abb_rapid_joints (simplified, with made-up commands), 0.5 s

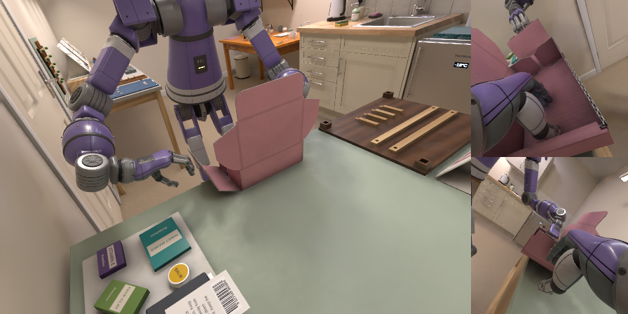R joints 52 47 -35 62 122 -88 -103, 439 -244 857, -3 50 -87, -5 86 50, 42, tips 14 18 125, 21 75 125, 4 75 126, -13 76 121. L joints 38 22 -27 96 56 -77 -51, 429 66 797, 0 -1 -100, -20 98 -1, 48, tips 15 -15 124, 21 -78 125, 4 -77 125, -13 -78 121. Torso joints 469. Base. Camera 1016 -284 1261, -78 29 -56, 43 89 -14
T_ROB_R: MoveAbsJ [52.0,46.6,-34.7,62.0,122.5,-87.5,-103.0], v10, fine, tool0;
T_ROB_R: g_MoveTo 41.8;
T_ROB_R: Set_thumb [14.4,18.1,124.9];
T_ROB_R: Set_index [20.7,74.9,125.5];
T_ROB_R: Set_middle [3.9,74.9,125.6];
T_ROB_R: Set_ring [-12.5,75.7,121.4];
T_ROB_L: MoveAbsJ [38.5,21.8,-27.3,95.8,56.0,-76.8,-51.4], v10, fine, tool0;
T_ROB_L: g_MoveTo 47.9;
T_ROB_L: Set_thumb [14.5,-15.0,123.9];
T_ROB_L: Set_index [20.7,-78.4,125.3];
T_ROB_L: Set_middle [4.3,-77.4,125.1];
T_ROB_L: Set_ring [-12.5,-78.4,121.3];
Set_torso [468.8];
Set_base [0.0,0.0,0.0];

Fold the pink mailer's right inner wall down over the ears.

T_ROB_R: MoveAbsJ [50.4,44.8,-35.3,67.8,127.1,-83.8,-100.3], v150, fine, tool0;
T_ROB_R: g_MoveTo 41.7;
T_ROB_R: Set_thumb [14.5,18.7,124.6];
T_ROB_R: Set_ring [-12.5,75.3,122.0];
T_ROB_L: MoveAbsJ [38.3,21.8,-27.4,95.3,55.9,-76.4,-51.8], v10, fine, tool0;
T_ROB_L: g_MoveTo 44.7;
T_ROB_L: Set_thumb [15.6,-17.6,123.9];
T_ROB_L: Set_index [20.4,-78.1,125.3];
T_ROB_L: Set_middle [3.5,-77.4,125.1];
Set_torso [467.8];
Set_base [-0.1,0.0,0.0];
